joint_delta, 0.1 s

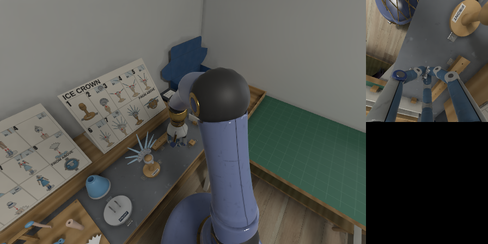R joints -14 21 -6 116 6 42 -34, 464 73 101, 2 3 -100, 78 63 4, 2, tips 0 -11 147, 6 5 147, -7 5 146. Torso joints 502. Base. Camera 18 135 726, 67 -14 -73, -20 -98 0

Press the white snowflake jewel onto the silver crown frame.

R451449515537503505565498t500506497i495495497m504497497 B500500500
